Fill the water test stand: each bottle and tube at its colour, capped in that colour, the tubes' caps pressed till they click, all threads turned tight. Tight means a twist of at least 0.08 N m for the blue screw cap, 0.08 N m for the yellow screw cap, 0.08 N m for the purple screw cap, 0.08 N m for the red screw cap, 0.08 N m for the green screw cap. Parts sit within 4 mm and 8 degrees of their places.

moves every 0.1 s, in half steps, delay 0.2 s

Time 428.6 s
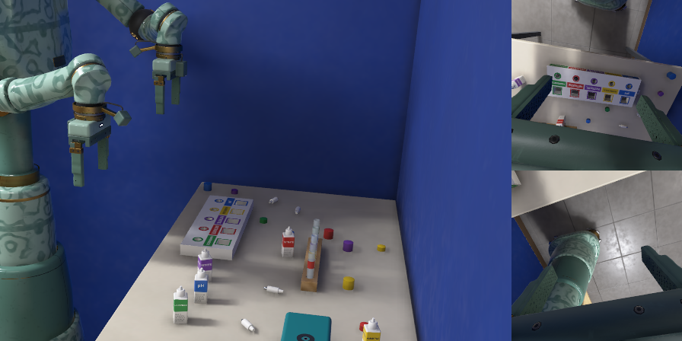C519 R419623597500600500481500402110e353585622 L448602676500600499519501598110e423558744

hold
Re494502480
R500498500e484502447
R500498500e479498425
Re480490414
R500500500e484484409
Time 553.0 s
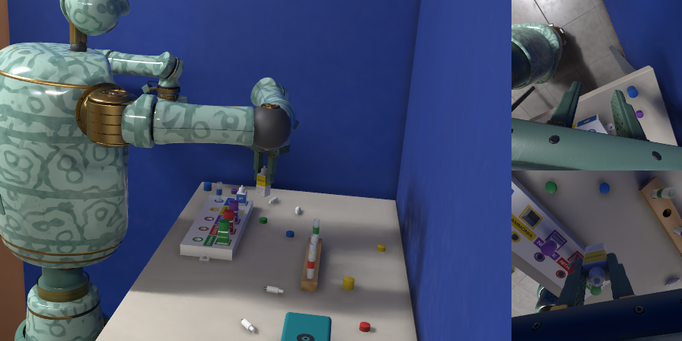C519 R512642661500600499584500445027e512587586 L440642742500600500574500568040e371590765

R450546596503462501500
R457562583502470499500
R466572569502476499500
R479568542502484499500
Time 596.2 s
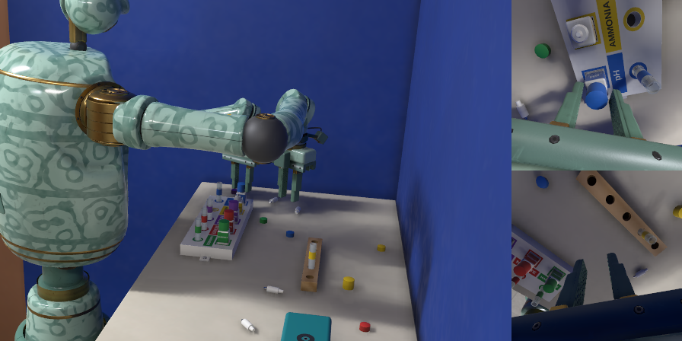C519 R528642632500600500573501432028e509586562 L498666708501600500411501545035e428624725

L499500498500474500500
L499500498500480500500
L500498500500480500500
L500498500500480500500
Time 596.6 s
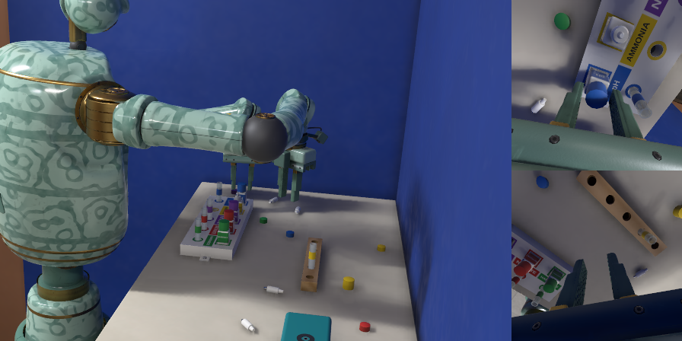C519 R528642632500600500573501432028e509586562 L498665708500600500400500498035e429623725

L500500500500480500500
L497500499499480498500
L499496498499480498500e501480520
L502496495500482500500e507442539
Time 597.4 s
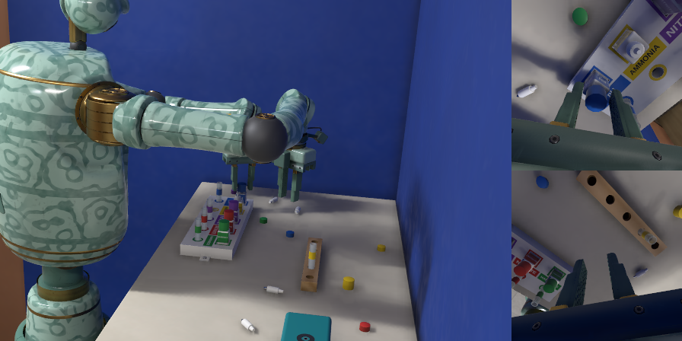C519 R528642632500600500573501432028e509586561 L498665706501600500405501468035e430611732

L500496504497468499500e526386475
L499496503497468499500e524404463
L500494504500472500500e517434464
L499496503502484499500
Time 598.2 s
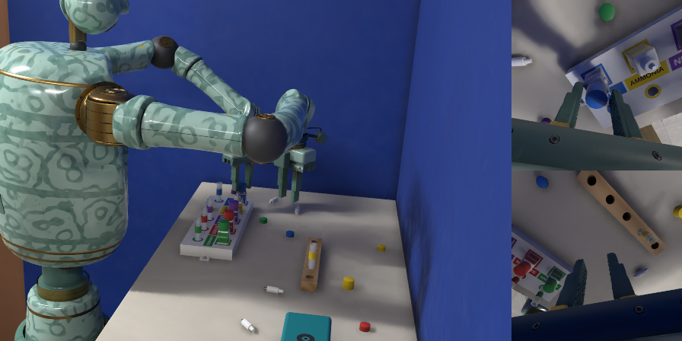C519 R528642632500600500573501432028e509587562 L498665708501600500424500435035e438574728

hold
hold
L499500498
hold
hold
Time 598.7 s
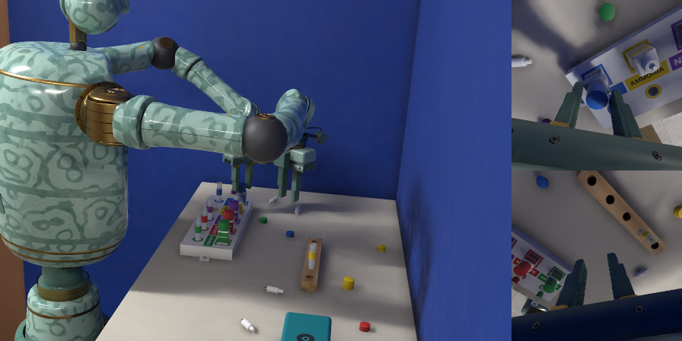C519 R528642632500600500573501432028e509587562 L498666708500600500423500436035e438574728

L497498499500500500465
hold
hold
hold
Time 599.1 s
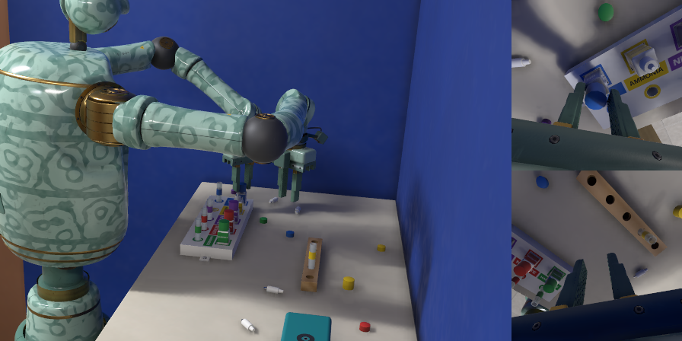C519 R528642632500600500573501432028e509587561 L498665707500600500423500436025e438574728

hold
L500500500500526500500
L500500500500564500500e497510506
L498500501500592500500
L498500501500608500500
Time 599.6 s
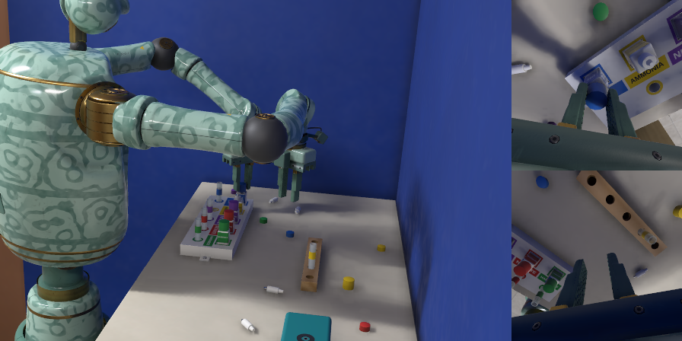C519 R528642632500600500573501432028e509587562 L498666707500600500414500448025e438575728

L498502501500614500500
L498502501500616500500
L500502500500616500500
L500502500500616500500e497520506
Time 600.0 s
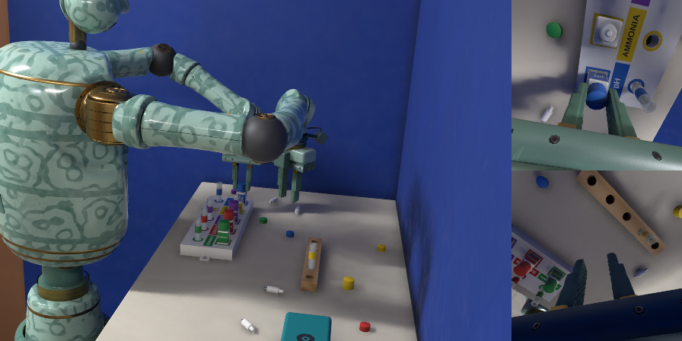C519 R528642632500600501573501432028e509586562 L498666708500600500404500528025e436580732

L499502498500616500500
L497502499500616500500
L497502499500618500500
L499502498500616500500
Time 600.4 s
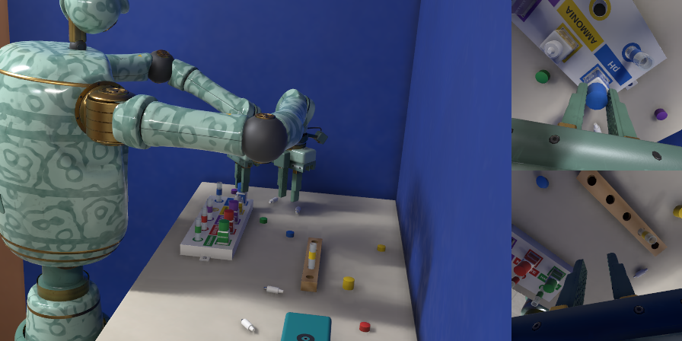C519 R528642632500600500573501432028e509586562 L498666708500600500461500592025e435585734

L499502498501616502500
L499502498501618502500
L497502499500614500500
L497502499500616500500e496518502
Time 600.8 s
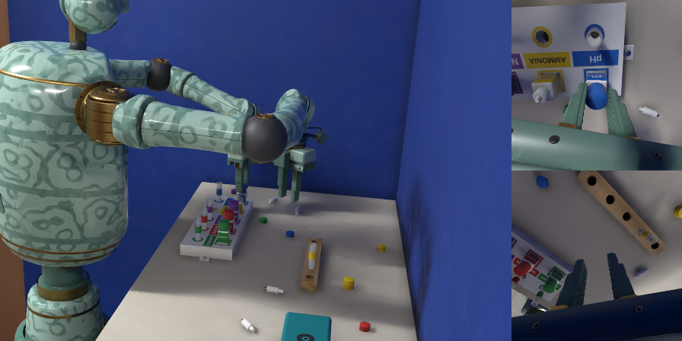C519 R528642632500600500573501432028e509586562 L498666708501600500548500588025e433591735

L497502499501616502500
L497502499501616502500
L497502499501616502500
L497502499501616502500
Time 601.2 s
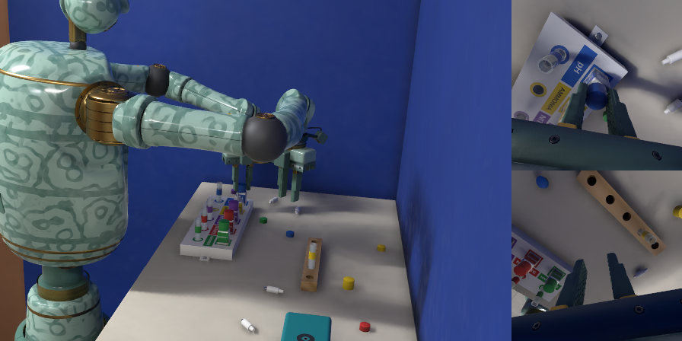C519 R528642632500600501573501432028e509586561 L498666708501600500598499518025e432596736

L497502499501618502500
L497502499501616502500
L497502499501616502500e499514498
L497502499500618500500
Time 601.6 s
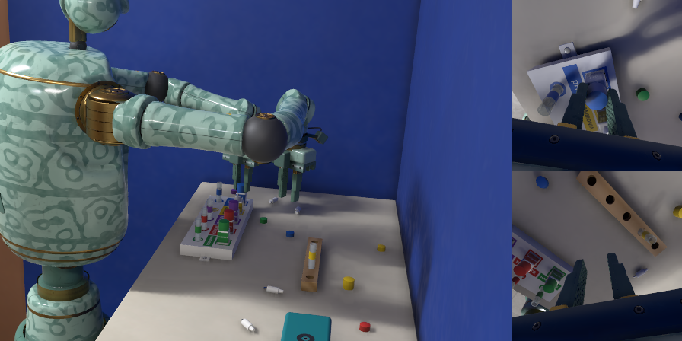C519 R528642632500600500573501432028e509586562 L498666708501600500576499435025e431600736

L497502499500618500500
L497502499501614502500
L497502499501606502500
L497502499500594500500
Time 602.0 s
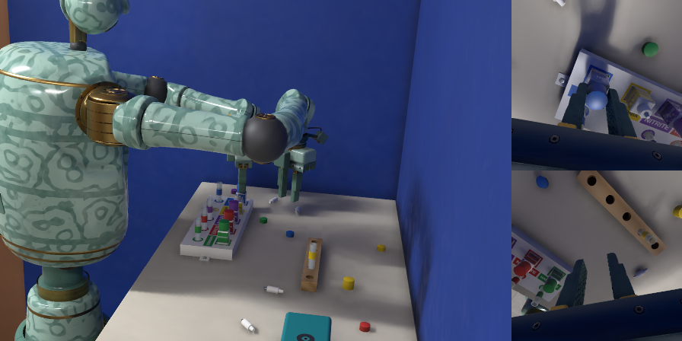C519 R528642632500600500573501432028e509587562 L498666708501600500496500400025e431604735

L497502499500574500500
L498502501501552502500
L498502501501540502500e501498497
L498502501500536500500
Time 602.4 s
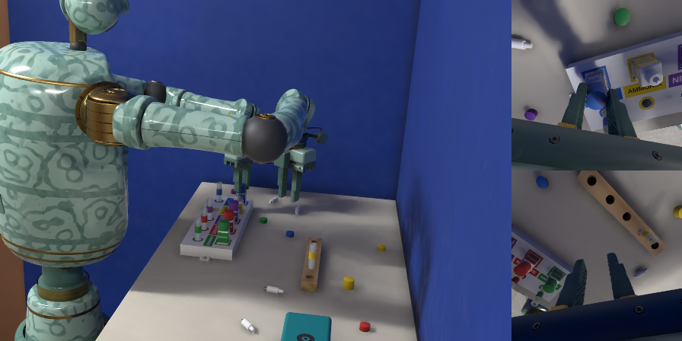C519 R528642632500600500573501432028e509587561 L498666707501600499437500423025e430607735

L498502501502528499500
L497502499503516501500e500514496
L497502499501508502500
L500500500500496500500e499492503
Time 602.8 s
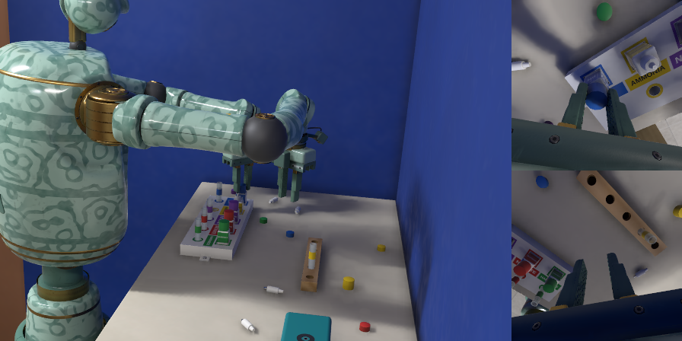C519 R528642632500600501573501432028e509586561 L498666707501600500420500440025e430608734

hold
hold
hold
hold
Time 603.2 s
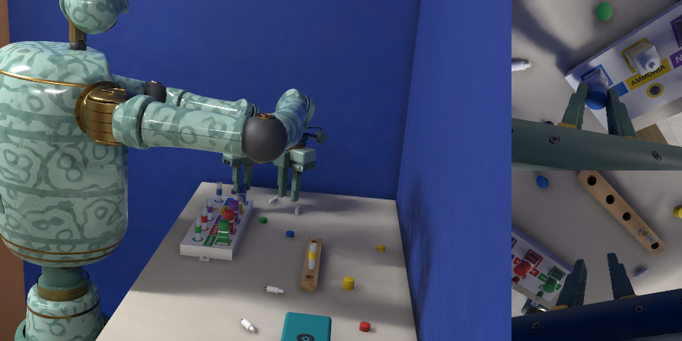C519 R528642632500600500573501432028e509586562 L498666708501600500421500439025e430608734

L498500501500500500514
hold
hold
L499498498
L499482498
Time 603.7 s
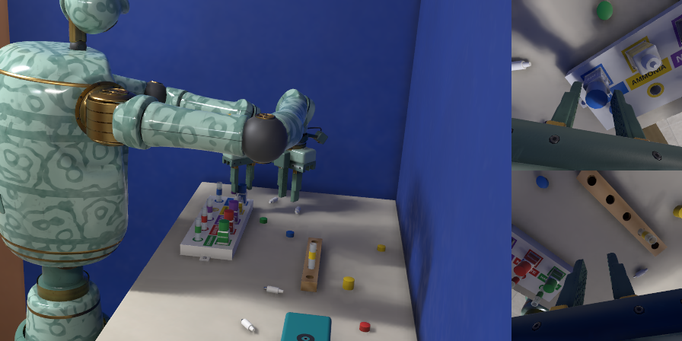C519 R528642632500600500573501432028e509586562 L498666708501600500421500439039e430608734

L500454500
L497452520500484500500
L490474550500456500500
L484506583500428500500
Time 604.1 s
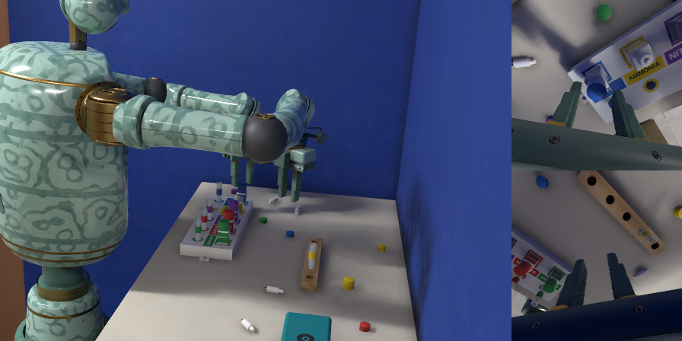C519 R528642632500600500573501432028e509586562 L498660708501600500422501438039e430605735

L481532607500404500500
L479550612500392500500
L480558609500388500500
L481558593500398500500
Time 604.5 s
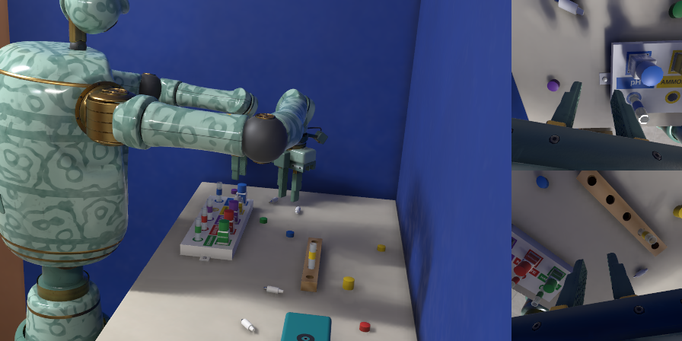C519 R528642632500600500573501432028e509586561 L495664728500600500472500404039e425603742

L487552565500416500500
L493536535502444499500e499506498
L499514512502476499500
hold
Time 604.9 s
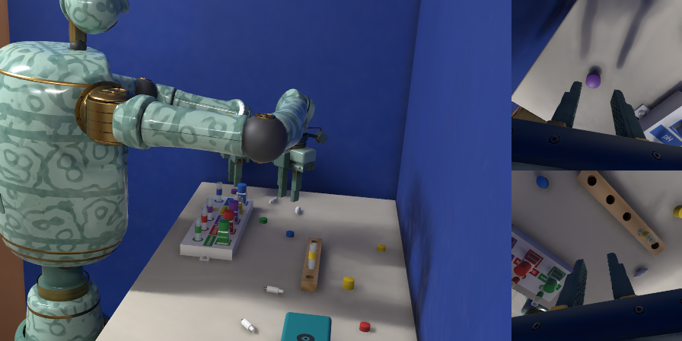C519 R528642632500600500573501432028e509586561 L492676746500600499541499409039e420608744

L499498498
hold
L500504500
L502510499
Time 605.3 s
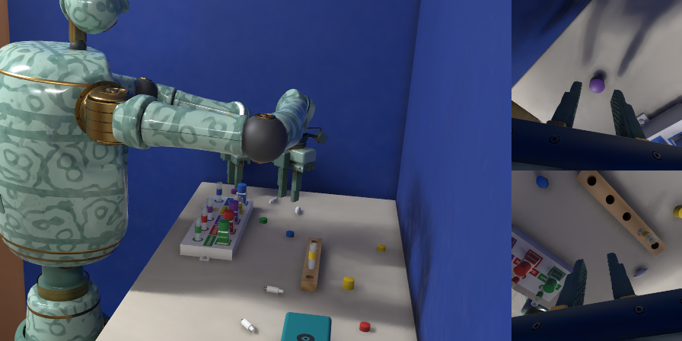C519 R528642632500600500573501432028e509586561 L492677746500600500547500412039e420607744

L501514497
L499520498
L500520500
L500514500
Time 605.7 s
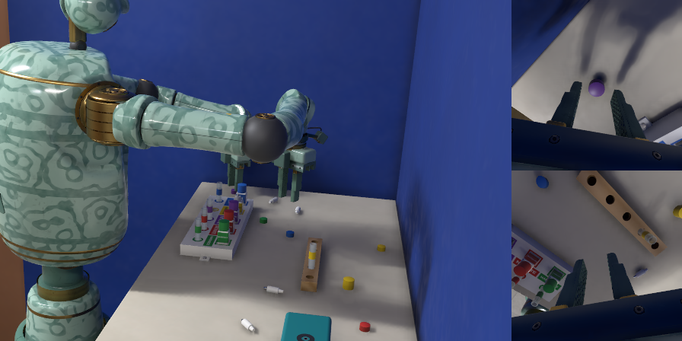C519 R528642632500600500573501432028e509586562 L492679746500600500546500411039e421608743

L500506500
L499502498
hold
hold
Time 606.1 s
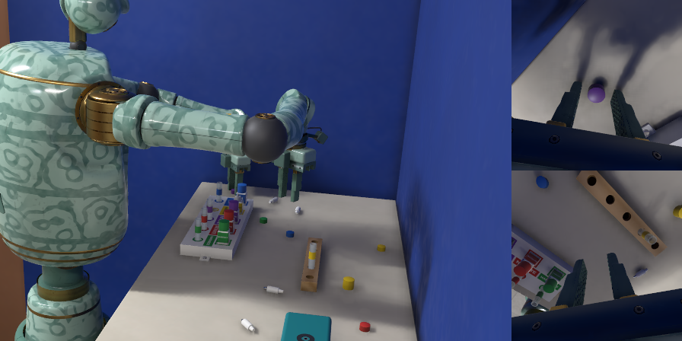C519 R528642632500600500573501432028e509586562 L492682746500600500546500411039e421610742

hold
L498498501500500500461
hold
hold
hold
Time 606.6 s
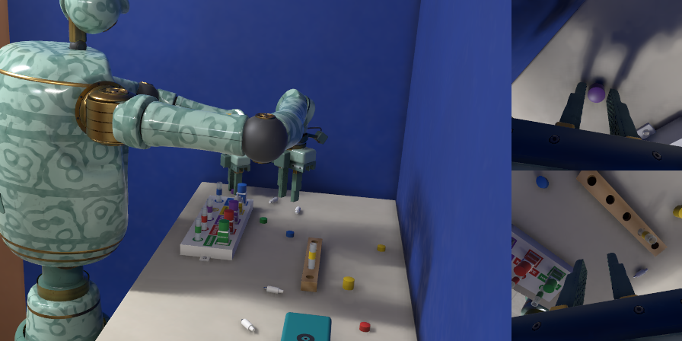C519 R528642632500600500573501432028e509586562 L492682746500600500546500411020e421610742

L500484496
L498454488
L494430467
L487416437
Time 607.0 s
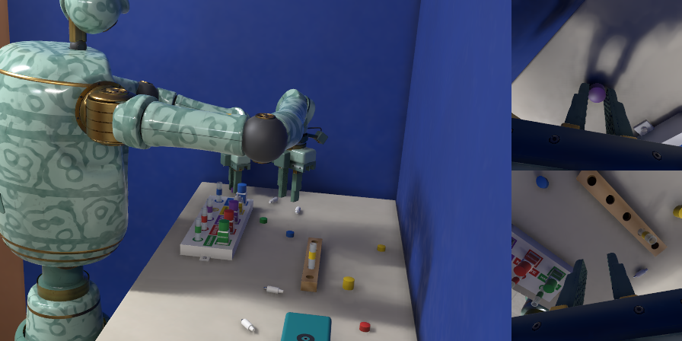C519 R528642632500600500573501432028e509586562 L492679746500600500546500411021e421610743

L484416412
L481430393
L480448382e516462496
L477460377
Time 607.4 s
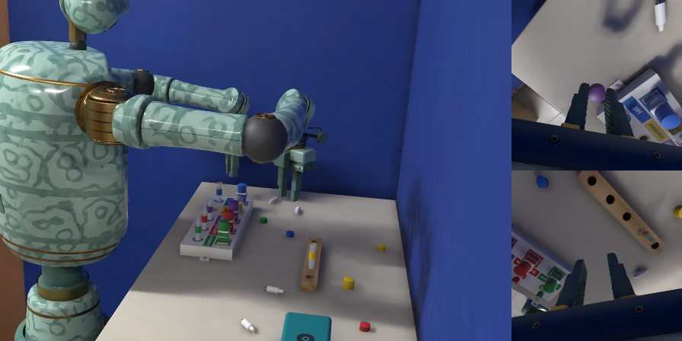C519 R528642632500600500573501432028e509586562 L489662730501600500546500411021e418602747

L476470375
L477480372
L475492369496500509500
L471504371489500522500
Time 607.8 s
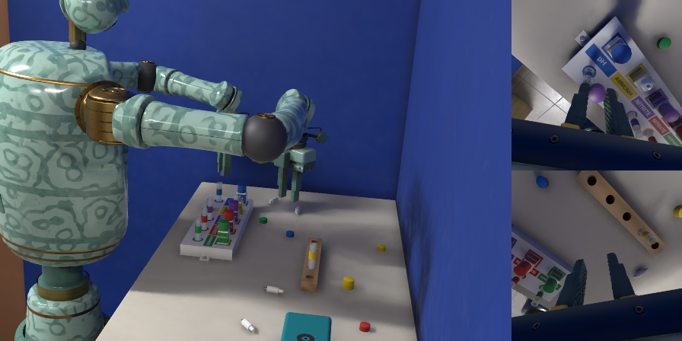C519 R528642632500600500573501432028e509586562 L484654704500600500546500411021e423595745

L473516392483500532500
L479528425480500535500
L485528458484500526500
L493512483492500511500
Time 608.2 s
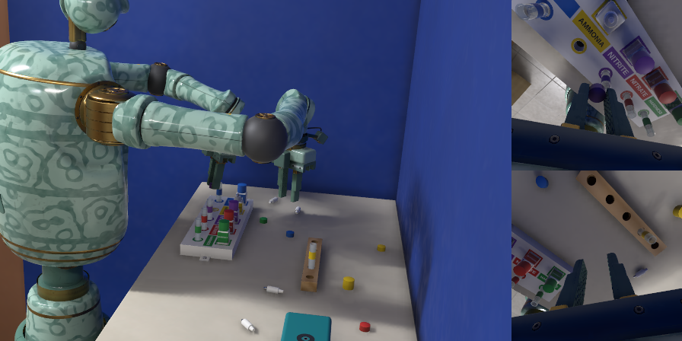C519 R528642632500600500573501432028e509586562 L478656678482598492546501411021e434594734

hold
hold
hold
hold
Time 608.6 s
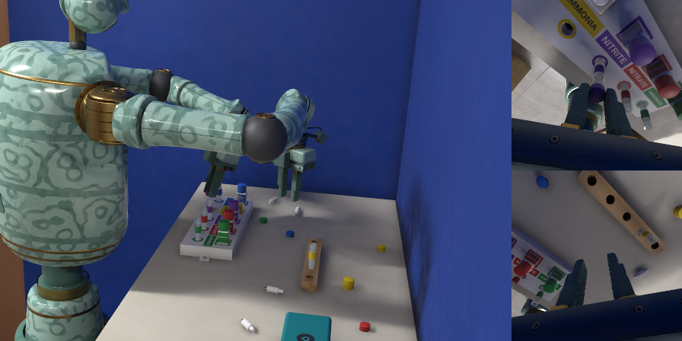C519 R528642632500600500573501432028e509586562 L477659675474596486546500411021e437598729

hold
L499500503
hold
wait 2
L500502500
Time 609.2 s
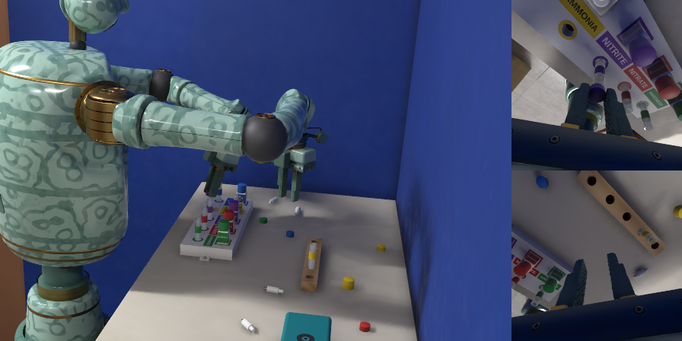C519 R528642632500600500573501432028e509586562 L477659675474596486546500411021e436598730

L503506501
L503508501
L502508499
L499508498
hold
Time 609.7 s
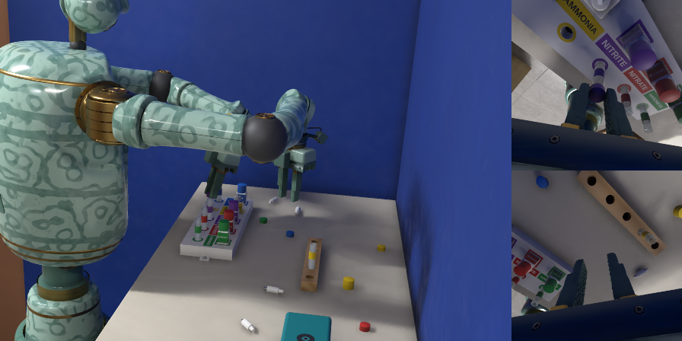C519 R528642632500600500573501432028e509586562 L478660675474596486546500411021e437599729

L495502498
L495502498
L497504499
L500506500507500487500
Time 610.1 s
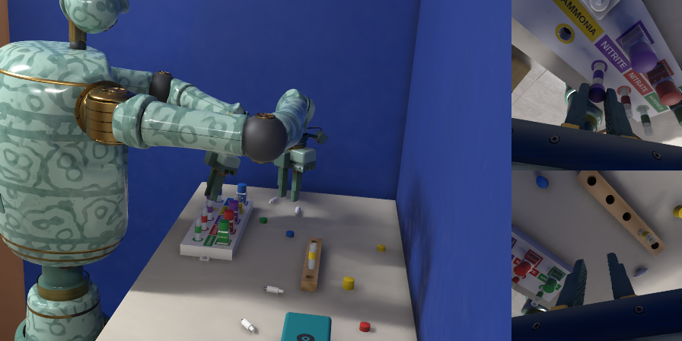C519 R528642632500600500573501432028e509586562 L477661675474596486546500411021e436599729

L500506500513500473500
L500504500517500467500
L500502500517500468500
L499504498511500478500
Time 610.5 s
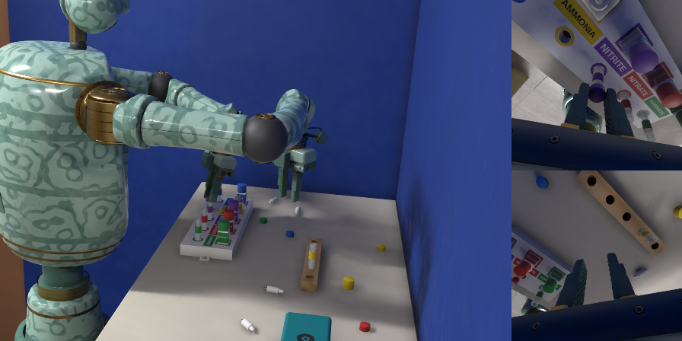C519 R528642632500600500573501432028e509586562 L477663675484598491546500411021e435600731

L500508500
L500506500
L498500501
hold
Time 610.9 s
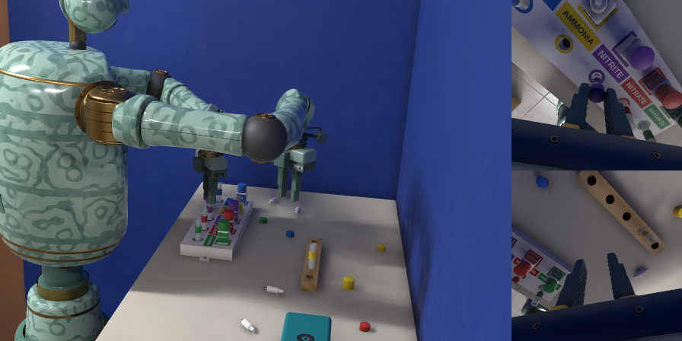C519 R528642632500600501573501432028e509586562 L477663675500600500546500411021e434599733

hold
hold
hold
hold
L500500500500500500510
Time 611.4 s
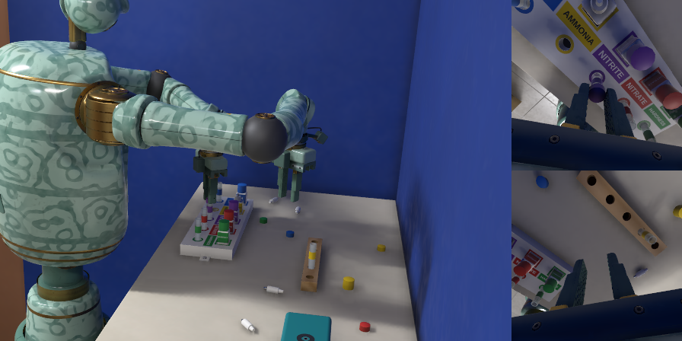C519 R528642632500600500573501432028e509586562 L477663675500600499546500411021e434599733

L500500500500500500507
hold
hold
L499496498
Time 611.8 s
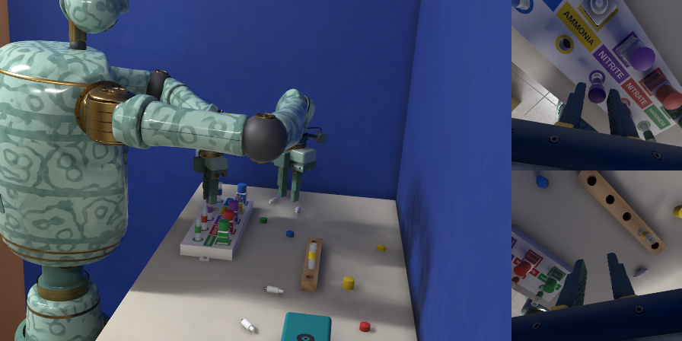C519 R528642632500600500573501432028e509586562 L477664675500600499546500411028e434599733

L497486499
L497480504502500499500
L496484509
L494490514
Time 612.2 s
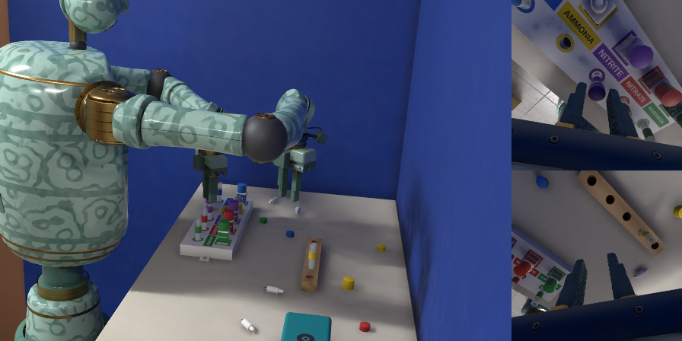C519 R528642632500600500573501432028e509586562 L477662675500600499546500411028e434598733

L490496519
L489504517
L493516508
L498520501
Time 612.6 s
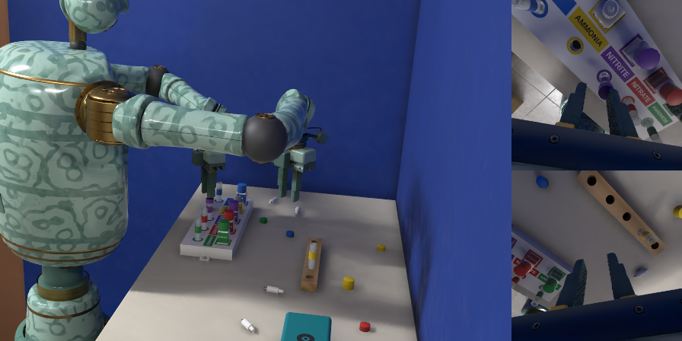C519 R528642632500600501573501432028e509586562 L476660679500600500546500411028e432596735

L500522500
L499526503
hold
hold
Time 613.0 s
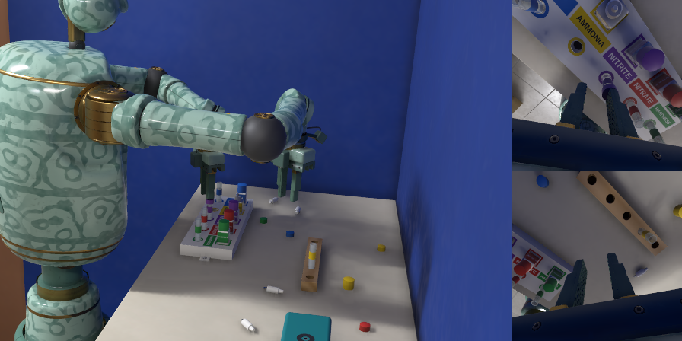C519 R527642632500600501573501432028e509586562 L475661679501600499546499411027e431598736

hold
R515508477500500500512 L498500501
R530516449 L495478507
R541522422 L485458528503498501500
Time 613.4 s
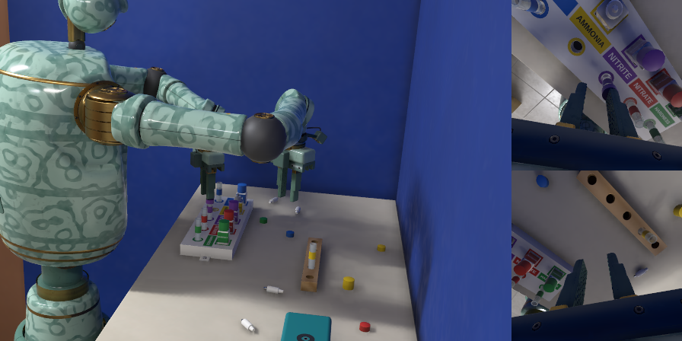C519 R528642631500600501573500432030e509586562 L475661679501600499546499411028e431598737

R547526404 L467454553501494502500
R549532396 L452460577500488500500
R552534396 L449466592500482500500
R551536399 L446470596501478502500
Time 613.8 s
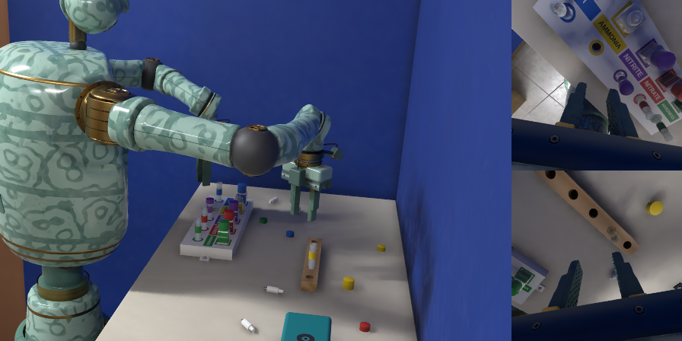C519 R537648613499600501573501432040e505589550 L470653688500600500549500413028e427592742

R552538396 L442472597501472502500
R552538396 L442474597501470502500
R550540397 L442476597501472502500
R551542399 L445478594501476502500
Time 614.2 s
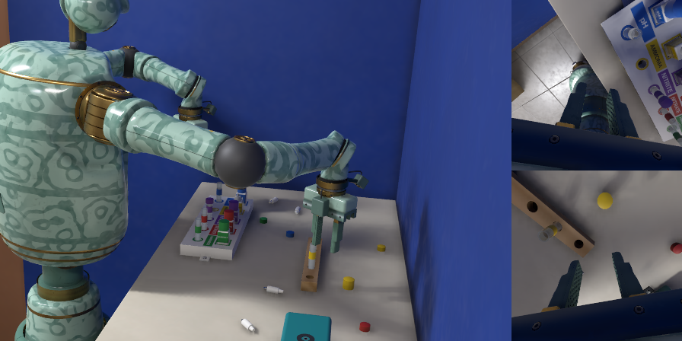C519 R549656590499600501573501432040e499592539 L459647709500600500564500423028e408587756

R552546401 L448482590500480500500
R549550407 L458486571500486500500
R543554414 L470488551501492502500
R532552440 L486494525
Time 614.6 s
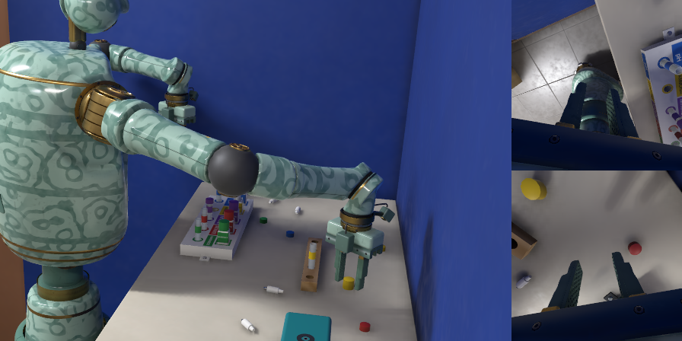C519 R560666567499600501573501432040e497595536 L447643729500600500576499435028e386584763

R520544465
R509524486
hold
hold
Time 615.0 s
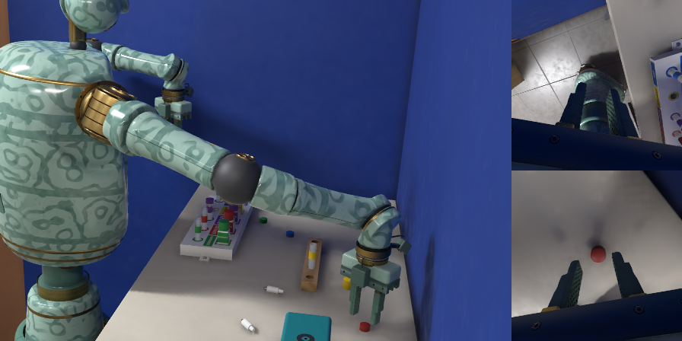C519 R566677555499600501573501432040e498600540 L445642734500600500578500437028e379584764

hold
R500500500
hold
R501502502
R504508503
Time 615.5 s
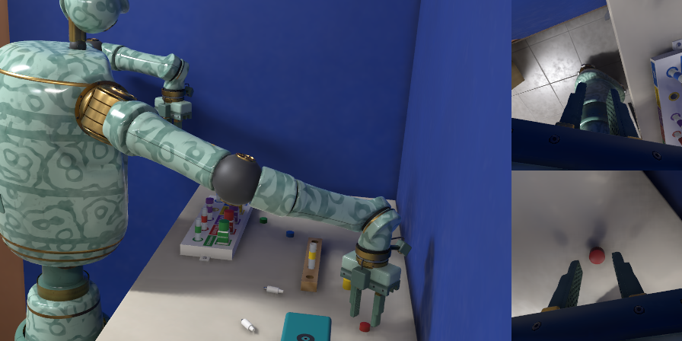C519 R566677555500600500573500432040e498601541 L445642734500600500578500437028e379584764

R503514501
R501518502
R500518500
R500512500
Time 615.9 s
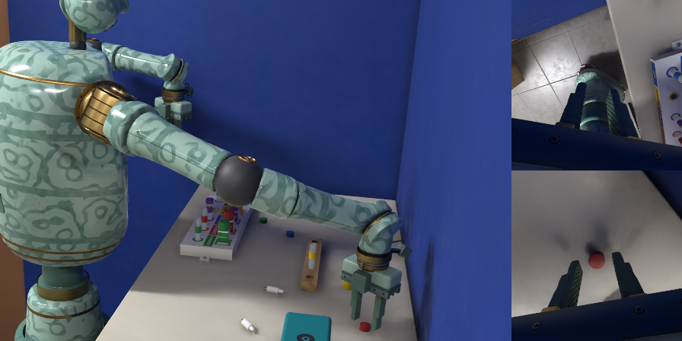C519 R567679555500600501573501432040e499602542 L445642734500600500578500437028e379584764

R500506500
R500502500
hold
hold
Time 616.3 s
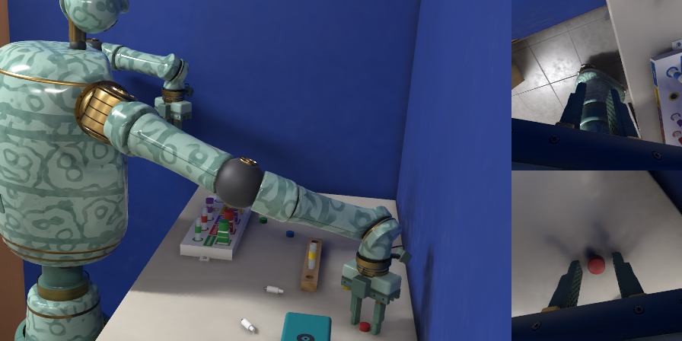C519 R567682555500600501573501432040e499603544 L445642734500600500578500437028e379584764

R500500500500500500460
hold
hold
R497498499
R498494501
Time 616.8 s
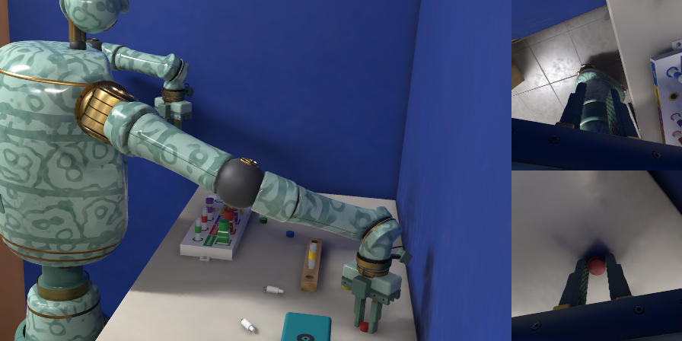C519 R567682555500600501573501432021e500603544 L445642734500600500578500437028e379584764

R492474506e496478484
R482450518
R460438541
R442436562500500500500
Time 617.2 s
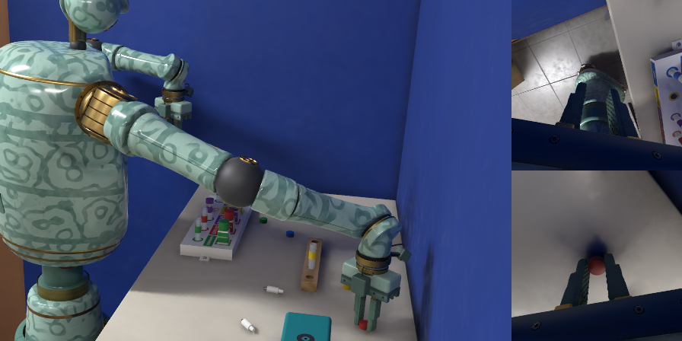C519 R567680556500600500573500432021e499601542 L445642734499600500578500437028e379584764

R429444575
R422456581
R420466584
R419472587
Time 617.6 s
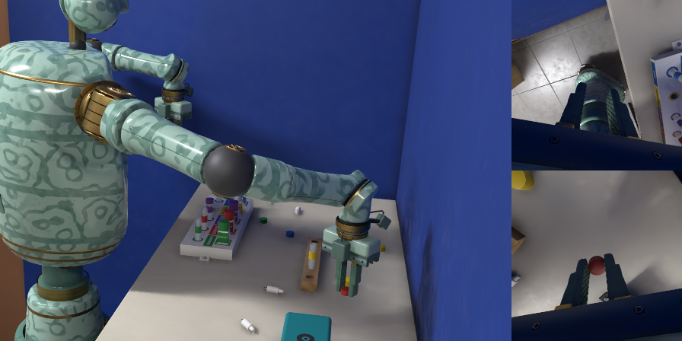C519 R555667568501600500573499432021e494594533 L445642734499600500578500437028e379584764

R418476590
R418480590
R417484588
R416486591503500501500e523500531
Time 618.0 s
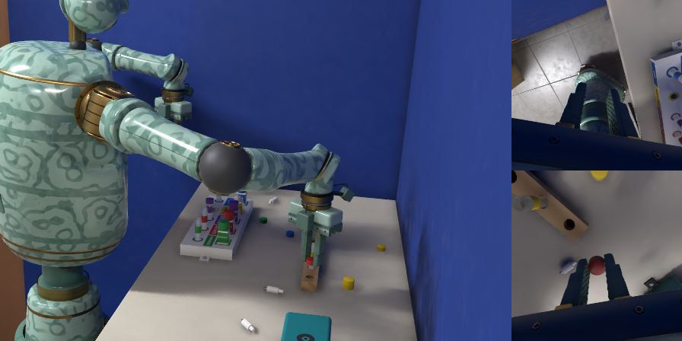C519 R538660587501600500573499432021e493592532 L445642734499600500578500437028e379584764

R417488592505500497500e526502538
R419488592508500494500e526504538
R419492592510500493500
R419492592513500491500
